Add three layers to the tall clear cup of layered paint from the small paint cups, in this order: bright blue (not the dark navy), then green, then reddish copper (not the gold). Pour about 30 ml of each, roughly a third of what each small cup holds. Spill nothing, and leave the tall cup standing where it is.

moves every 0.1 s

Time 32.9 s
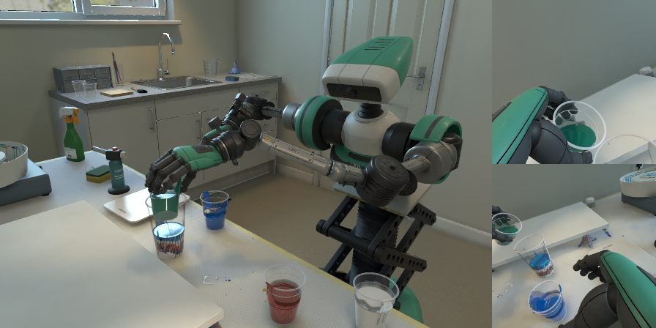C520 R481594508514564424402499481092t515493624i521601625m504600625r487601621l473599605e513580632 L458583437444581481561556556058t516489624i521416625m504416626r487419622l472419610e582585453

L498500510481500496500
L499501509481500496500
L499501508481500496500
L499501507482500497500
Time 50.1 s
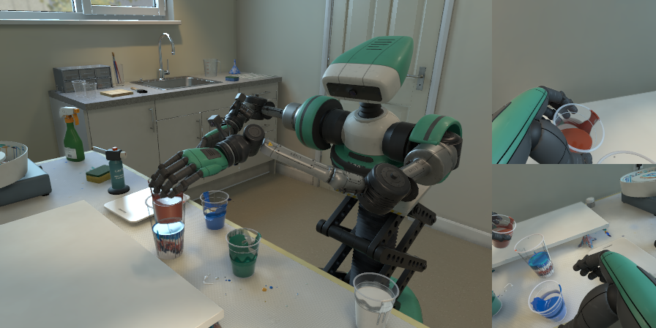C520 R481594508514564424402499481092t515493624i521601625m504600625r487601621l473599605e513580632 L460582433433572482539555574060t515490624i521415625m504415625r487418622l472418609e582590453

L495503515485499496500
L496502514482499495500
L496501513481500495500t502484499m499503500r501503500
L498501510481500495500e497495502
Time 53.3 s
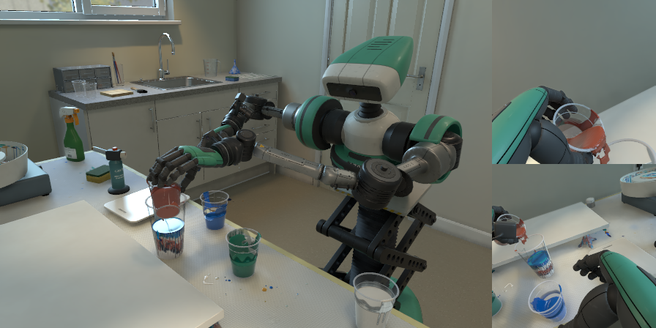C520 R481594508514564424402499481092t515493624i521601625m504600625r487601621l473599605e513580632 L458583439439568459545572554060t516490624i521415625m504415625r487419622l472419609e580589456

L501498498506500502500
L501497499505500502500
L501497499505500501500
L501497498506500502500
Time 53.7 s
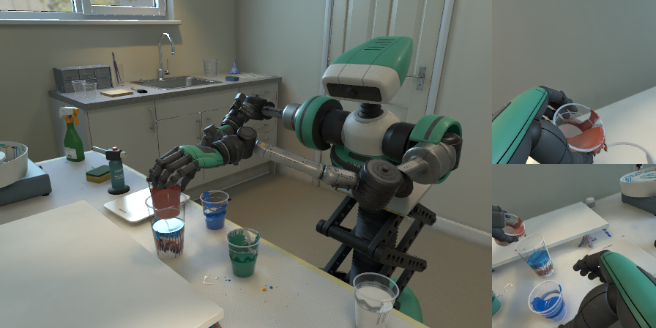C520 R481594508514564424402499481092t515493624i521601625m504600625r487601621l473599605e513580632 L458583439438570466543567560060t516490624i521415625m504415625r487419622l472419609e580589455

L502497497508500503500
L502497496511500503500
L502497495513500503500
L502497494514500504500
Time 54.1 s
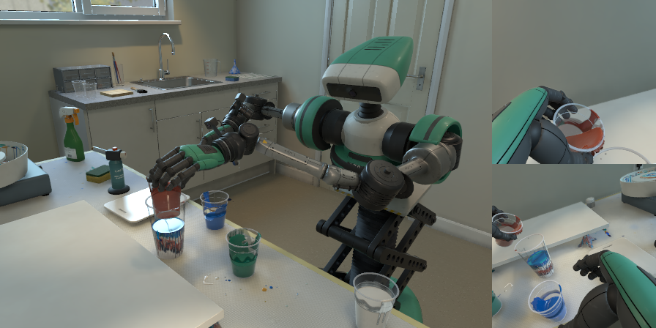C520 R481594508514564424402499481092t515493624i521601625m504600625r487601621l473599605e513580632 L459582438435572477540559570060t516490624i521415625m504415625r487419622l472419609e581589455

L502497495512500504500
L502497496508500503500
L501498498504500501500
hold
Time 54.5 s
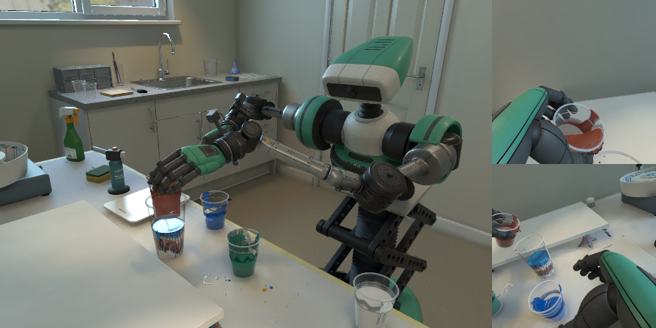C520 R481594508514564424402499481092t515493624i521601625m504600625r487601621l473599605e513580632 L459581436432572487538550578060t516490624i521415625m504415625r487419622l472419609e581590454

hold
L501499501500500500500
hold
hold
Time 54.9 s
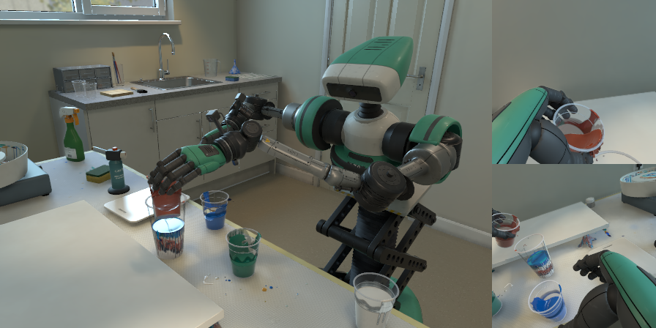C520 R481594508514564424402499481092t515493624i521601625m504600625r487601621l473599605e513580632 L459581437432572487538550578060t516490624i521415625m504415625r487419622l472419609e581590454

L500499500
hold
hold
hold
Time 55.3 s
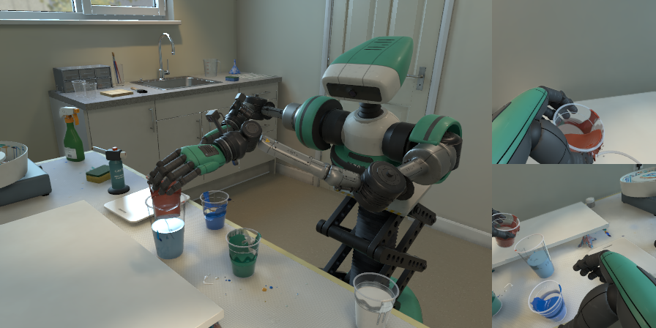C520 R481594508514564424402499481092t515493624i521601625m504600625r487601621l473599605e513580632 L459581436432572487538550578060t516490624i521415625m504415625r487419622l472419609e581590454

hold
hold
hold
hold
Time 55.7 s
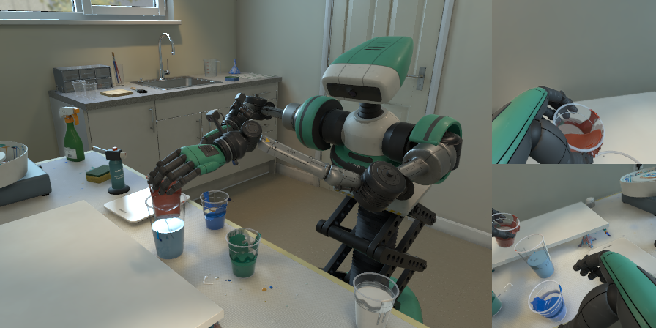C520 R481594508514564424402499481092t515493624i521601625m504600625r487601621l473599605e513580632 L459581436432572487538550578060t516490624i521415625m504415625r487419622l472419609e581590454

hold
hold
hold
hold
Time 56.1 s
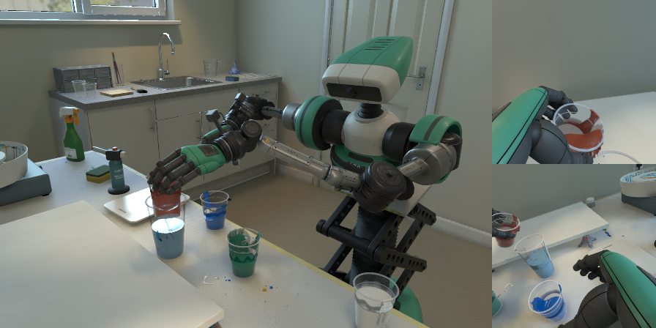C520 R481594508514564424402499481092t515493624i521601625m504600625r487601621l473599605e513580632 L459581436432572487538550578060t516490624i521415625m504415625r487419622l472419609e581590454

hold
hold
hold
hold
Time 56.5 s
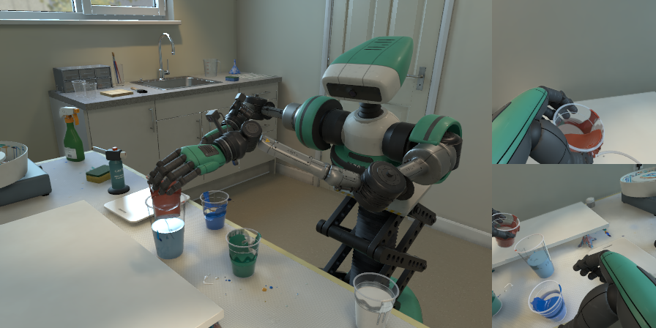C520 R481594508514564424402499481092t515493624i521601625m504600625r487601621l473599605e513580632 L459581436432572487538550578060t516490624i521415625m504415625r487419622l472419609e581590454

hold
hold
hold
hold
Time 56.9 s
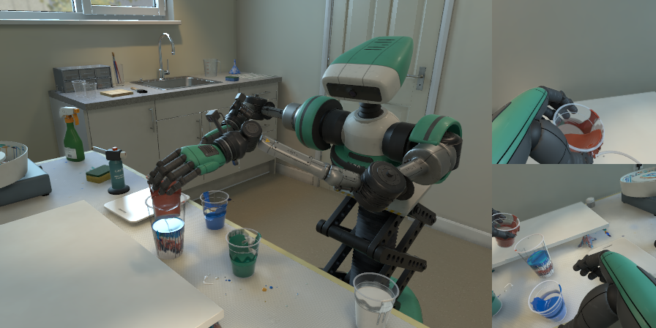C520 R481594508514564424402499481092t515493624i521601625m504600625r487601621l473599605e513580632 L459581436432572487538550578060t516490624i521415625m504415625r487419622l472419609e581590454

hold
hold
hold
hold
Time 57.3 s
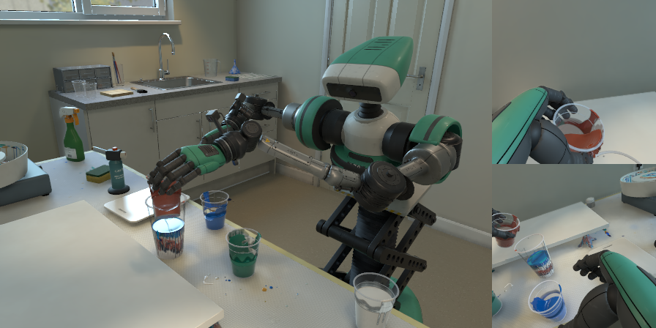C520 R481594508514564424402499481092t515493624i521601625m504600625r487601621l473599605e513580632 L459581436432572487538550578060t516490624i521415625m504415625r487419622l472419609e581590454

hold
hold
L505501497501498501500
L510504492503497502500
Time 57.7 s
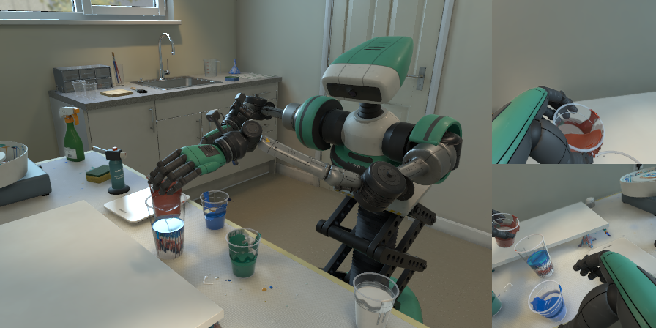C520 R481594508514564424402499481092t515493624i521601625m504600625r487601621l473599605e513580632 L460581436432572487537550578060t516490624i521415625m504415625r487419622l472419609e581590454

L518508486505495503500e513510487
L525511480507493504500e519514483
L532512475509491506500e524519481
L537514472510489506500e527522480
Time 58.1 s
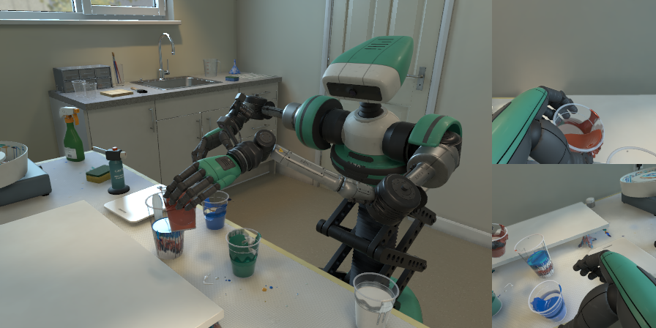C520 R481594508514564424402499481092t515493624i521601625m504600625r487601621l473599605e513580632 L470586428428568486525544586060t516490624i521415625m504415625r487419622l472419609e589597447

L540514471510489506500e529522482
L541515472510490506500e531521484
L542513472510490506500e532518486
L542513473510490506500e532517488
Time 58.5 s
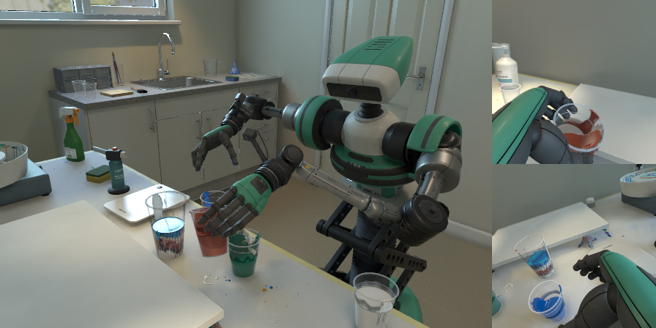C520 R481594508514564424402499481092t515493624i521601625m504600625r487601621l473599605e513580632 L487592415425564485507532595060t516490624i521415625m504415625r487419622l472419609e603606439

L542514474509490506500e532516490
L542516475509490505500e533515492
L542518476510490505500e533515494
L540519477510489506500e532514496
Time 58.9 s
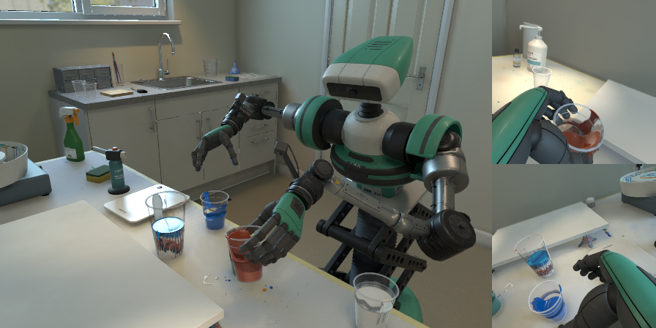C520 R481594508514564424402499481092t515493624i521601625m504600625r487601621l473599605e513580632 L505599404422559482491518598060t516490624i521415625m504415625r487419622l472419609e617613435

L536521481509490506500e529513498
L531522484508491505500e526512500
L523522488507493504500
L516520493505494503500
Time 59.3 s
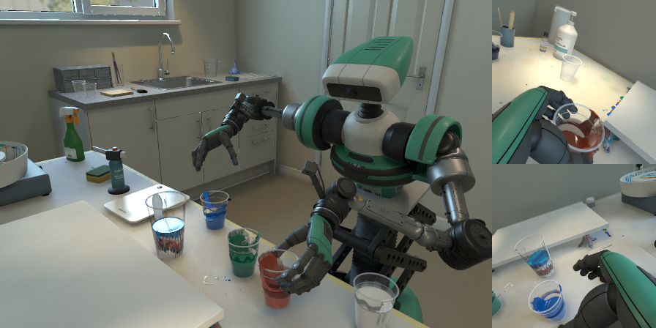C520 R481594508514564424402499481092t515493624i521601625m504600625r487601621l473599605e513580632 L518609397420555478477505597060t516490624i521415625m504415625r487419622l472419609e629618435

L509517497503496502500
L504513499
L501507499501500500500
L500504500
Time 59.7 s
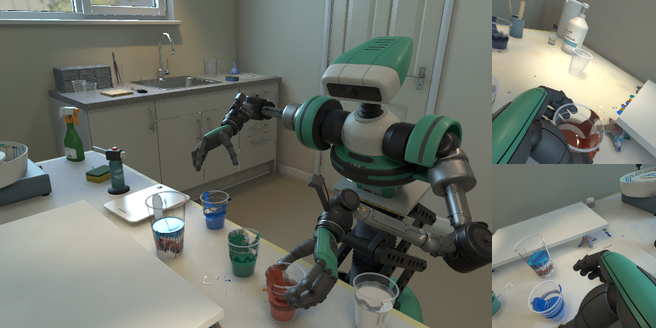C520 R481594508514564424402499481092t515493624i521601625m504600625r487601621l473599605e513580632 L521615396420555477473501596060t516490624i521415625m504415625r487419622l472419609e631621436

L500502500t500490500i499504501m501500500r500497500l500496500
L500501500t499505502i500494502m500491501r500490500l500487498
Lt499516500i500488500m500486500r500485501l500485496
Lt499518499i500488499m500487500r500485499
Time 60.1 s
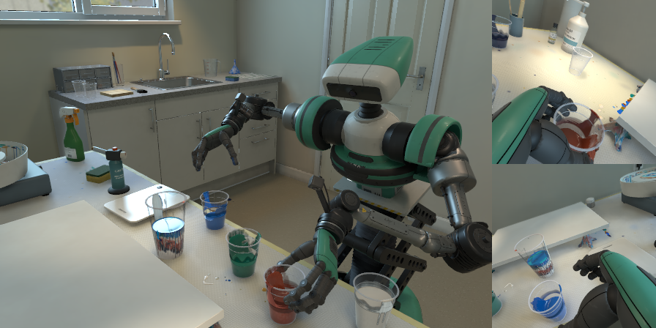C520 R481594508514564424402499481092t515493624i521601625m504600625r487601621l473599605e513580632 L521615395419555477473501596073t515496626i521408626m504407626r487409622l472406607e631621436

Lt500512499i500491499r500490499l500494497
Lt500504500
Li500499500
Li500501500
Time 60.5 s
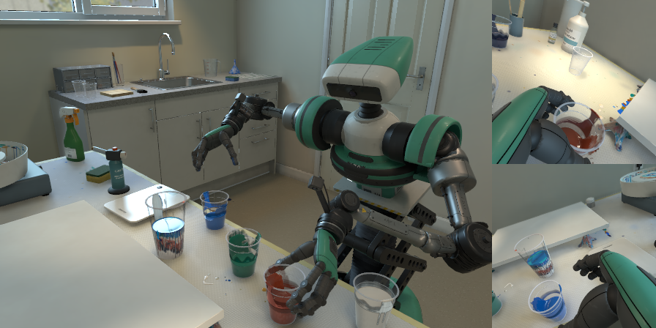C520 R481594508514564424402499481092t515493624i521601625m504600625r487601621l473599605e513580632 L521615395420555477473501596093t515507625i521399625m504399626r487399621l473403606e631621436

L502497501
L504494501
L507489502
L510483503
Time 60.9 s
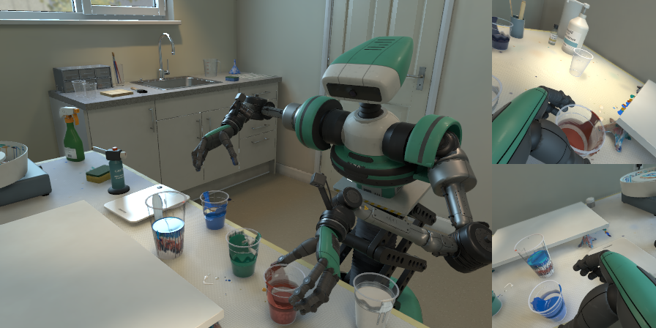C520 R481594508514564424402499481092t515493624i521601625m504600625r487601621l473599605e513580632 L522613396420555477473501596092t515507625i521400625m504399626r487399621l473402606e632621436

L515476504e508490494
L518470505e510487493
L522466506e511487493
L524466507e511488493
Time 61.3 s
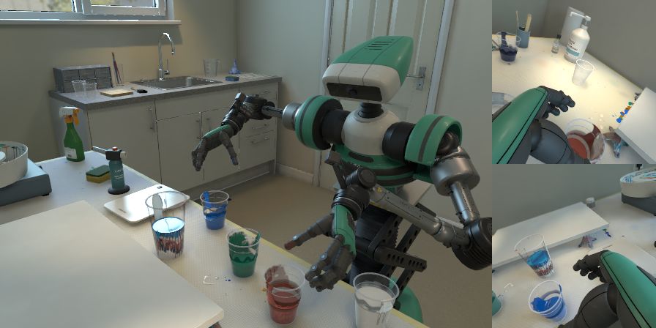C520 R481594508514564424402499481092t515493624i521601625m504600625r487601621l473599605e513580632 L530601398419555477473501596092t515507625i521400625m504399626r487399621l473402606e637616433

L523469507e509489494
L519473506e507490496
L514480504e505492497
L509488503
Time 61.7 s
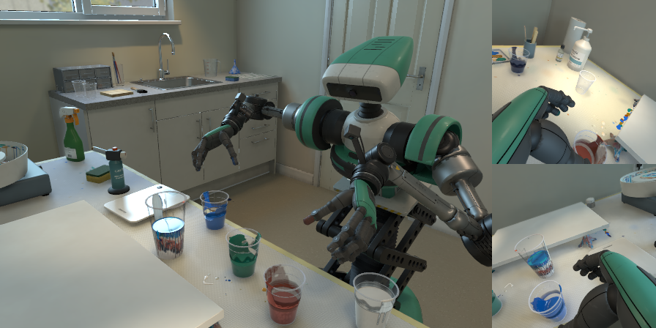C520 R481594508514564424402499481092t515493624i521601625m504600625r487601621l473599605e513580632 L538589401419555477473501596092t515507625i521400625m504399626r487399621l473402606e640612431

L504495501
L501498500
hold
hold
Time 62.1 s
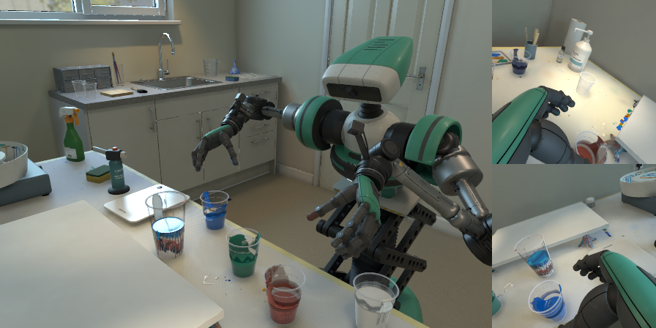C520 R481594508514564424402499481092t515493624i521601625m504600625r487601621l473599605e513580632 L539588401419555477473501596092t515507625i521400625m504399626r487399621l472402605e641612431

hold
hold
hold
hold
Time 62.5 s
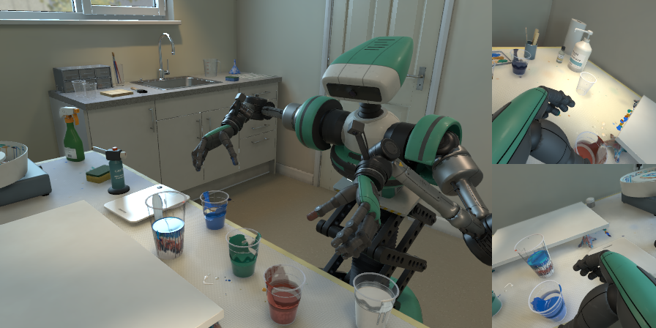C520 R481594508514564424402499481092t515493624i521601625m504600625r487601621l473599605e513580632 L539588401419555477473501596092t515507625i521400625m504399626r487399621l472401605e641612431

hold
hold
hold
hold
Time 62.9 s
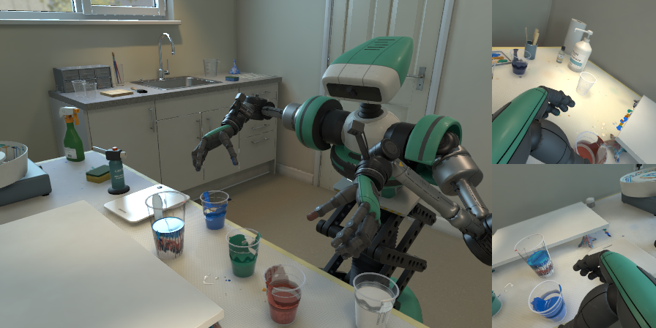C520 R481594508514564424402499481092t515493624i521601625m504600625r487601621l473599605e513580632 L539588401419555477473501596092t515507625i521400625m504399626r487399621l472401605e641612431

hold
hold
hold
hold
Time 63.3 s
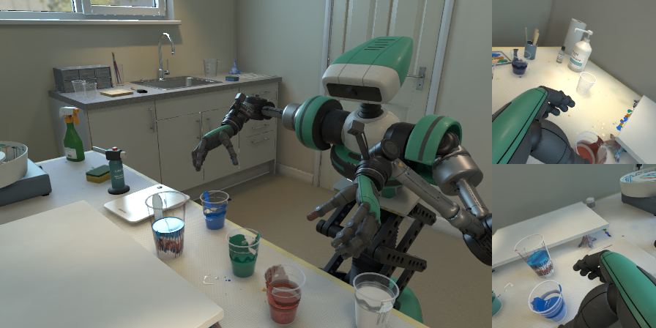C520 R481594508514564424402499481092t515493624i521601625m504600625r487601621l473599605e513580632 L539588401419555477473501596092t515507625i521400625m504399626r487399621l472401605e641612431

hold
hold
hold
hold
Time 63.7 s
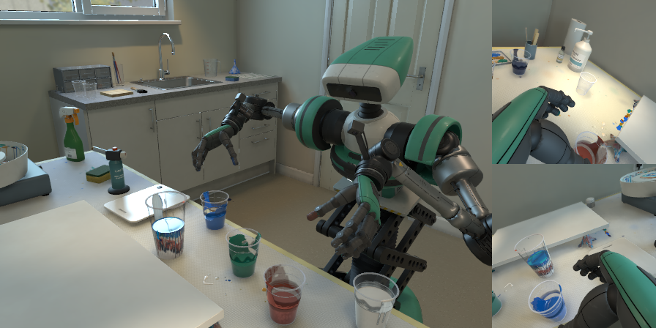C520 R481594508514564424402499481092t515493624i521601625m504600625r487601621l473599605e513580632 L539588401419555477473501596092t515507625i521400625m504399626r487399621l472401605e641612431

hold
hold
hold
hold
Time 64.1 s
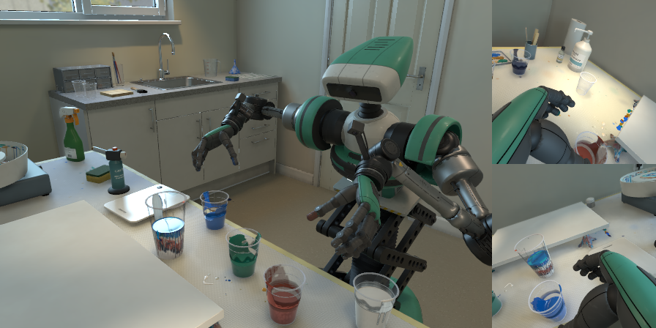C520 R481594508514564424402499481092t515493624i521601625m504600625r487601621l473599605e513580632 L539588401419555477473501596092t515507625i521400625m504399626r487399621l472401605e641612431

done
